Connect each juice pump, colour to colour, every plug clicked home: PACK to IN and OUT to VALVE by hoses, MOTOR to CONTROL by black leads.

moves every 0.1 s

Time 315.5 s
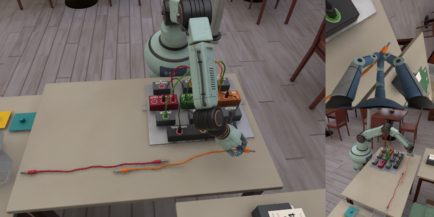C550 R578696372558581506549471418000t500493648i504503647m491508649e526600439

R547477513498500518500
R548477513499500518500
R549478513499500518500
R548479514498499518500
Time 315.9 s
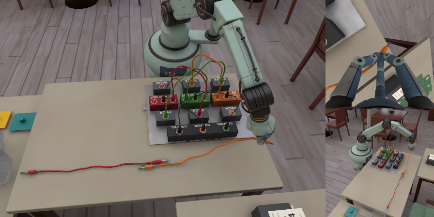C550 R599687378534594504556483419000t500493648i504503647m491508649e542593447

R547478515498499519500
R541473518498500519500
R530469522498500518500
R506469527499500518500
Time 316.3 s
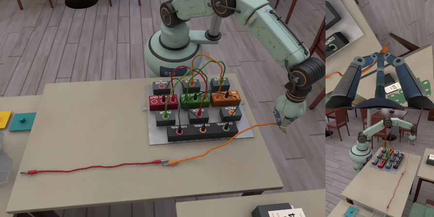C550 R613675387507600500559496419000t500493648i504503647m491508649e557593453

R484472533499500519500
R473480537499500518500
R469488539499500518500
R468493540499500519500
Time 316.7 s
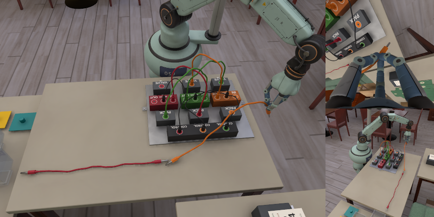C550 R602667401483599498558508419000t500493648i504503647m491508649e558581464

R468495541499500519500
R467497542499500519500
R468503540499500519500
R474519533500500519500
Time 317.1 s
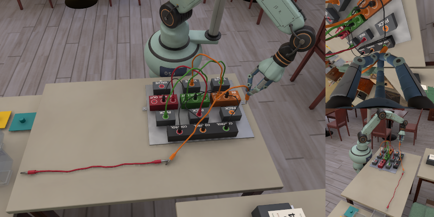C550 R586667420454589494554522419000t500493648i504503647m491508649e556573473

R481534525500500518500
R490538513500500514500
R497534505500500509500
R499526501
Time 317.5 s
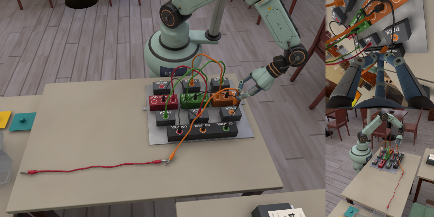C550 R582682425439579494549531419000t500493648i504503647m491508649e564580471

R500517501
R500508501
hold
R500500500
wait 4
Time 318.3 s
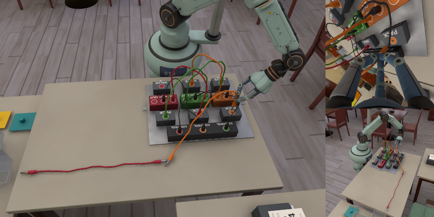C550 R582685425439579494549531419000t500493648i504503647m491508649e566582470

hold
R503502497
R505505495
R504507497
R501507499
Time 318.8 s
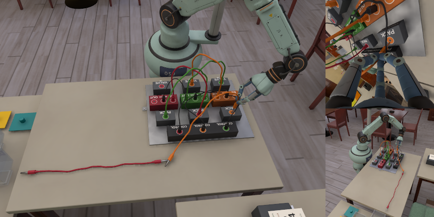C550 R583686423439579494549532419000t500493648i504503647m491508649e567584469

R499504500
R497502501
R493501503
R490500504
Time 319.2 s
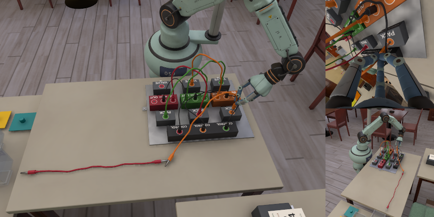C550 R582688424439579494549532419000t500493648i504503647m492508649e567584468

R492500504
R494500503
R494500502
R492500503
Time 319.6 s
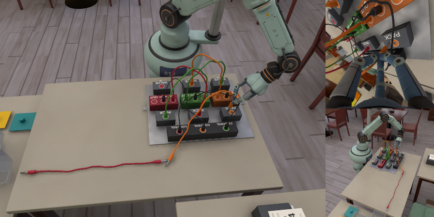C550 R579688425439579494549531419000t500493648i504503647m492508649e565582469

R494498503
R497497501
R502494499
R506492497
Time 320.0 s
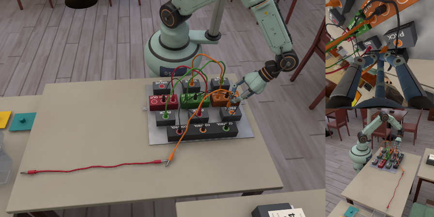C550 R577687426439579494549531419000t500493648i504503647m492508649e564581470

R511492495
R513495495
R511499496
R506501498
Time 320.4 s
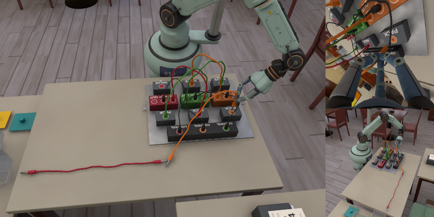C550 R582684424439579494549532419000t500493648i504503647m492508649e566582469

R502502499
hold
R500501500
hold
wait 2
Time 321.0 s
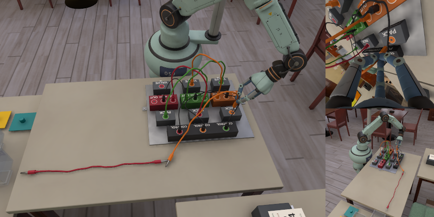C550 R583685424439579494549531419000t500493648i504503647m492508649e566583469

R499502500500500498500
R498504501501500496500
R498505501501500497500
R499505500
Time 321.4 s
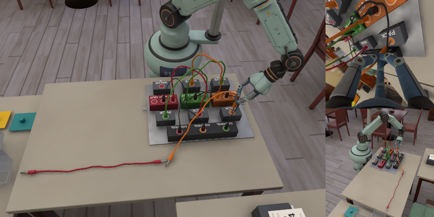C550 R582686424442581495550530419000t500493648i504503647m492508649e565582469

R500504500
R500503500
R500503500
R500504500
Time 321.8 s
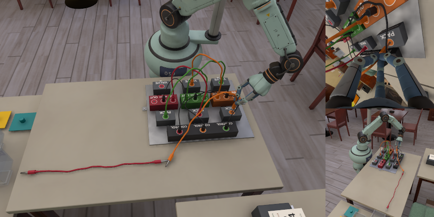C550 R582688424442581495550530419000t500493648i504503647m492508649e565583469

R500505500
R500505500
R500505500
R500505500
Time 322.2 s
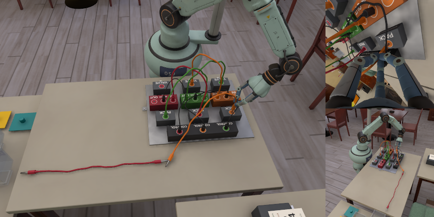C550 R582690424442581495550530419000t500493648i504503647m492508649e566584468

hold
hold
hold
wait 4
R498501500500500493500t500507496i494496496m509492494
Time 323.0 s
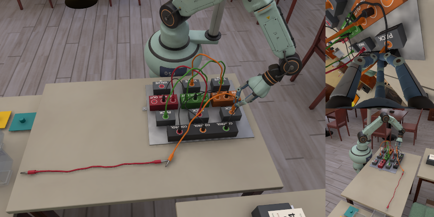C550 R582691424442581494550530419000t500493648i504503647m492507649e566584468

R497500499501500486500t500501498i500500498m503496496
R495499499502500483500t500494499i507504500m497499498
R495500499502500483500t500492499i510504500m495501498
R497500500502500483500t500492500m495501499
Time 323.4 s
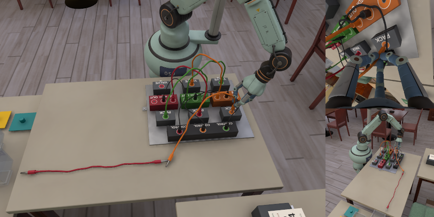C550 R581691424459591496555521419006t500489647i507505646m489507647e557576470

R497500500502500484500t500495500
R496501499502500484500t500499500m498501500
R496502499501500484500
R496502499501500484500
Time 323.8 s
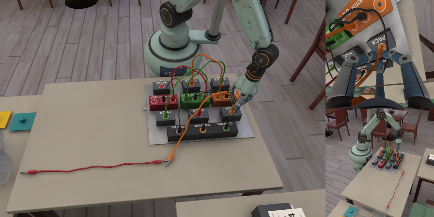C550 R580692424485599499559508420017t500483647i514508646m486508646e548570471

R497502499501500484500
R498501499501500490500m501500500
hold
hold
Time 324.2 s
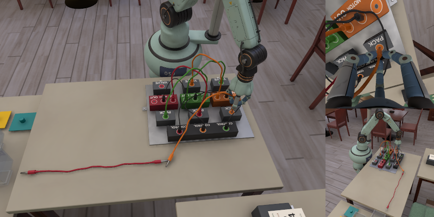C550 R580692423500600500560500420017t500484647i514508646m486508646e543568471

R499500500t500505500i496498500m503498500
R498500500m503498500
R498501500t500505500i496498500m504498500
Rt500505500i495498500m504498500
